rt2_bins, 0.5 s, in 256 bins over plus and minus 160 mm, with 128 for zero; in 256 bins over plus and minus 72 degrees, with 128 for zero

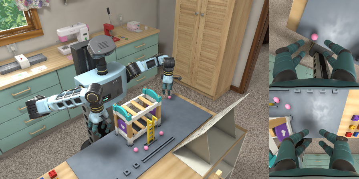R 411 -263 201, 0 0 -100, 0 -100 0, 25, tips 19 -21 131, 19 21 131, -19 21 131, -19 -21 131. L 298 351 76, 0 0 -100, 49 -87 0, 51, tips 19 34 131, 19 -33 131, -19 -33 131, -19 33 131. Base. Camera 1069 -591 923, -63 53 -57, 66 75 -4

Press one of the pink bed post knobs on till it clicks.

0 128 128 128 128 128 128 197 128 128 128 128 128 128 128 128 128 128 128 128 128 127 96 128 128 128 181 128 120 128 128 136 128 128 135 128 128 120 128 128 128 128
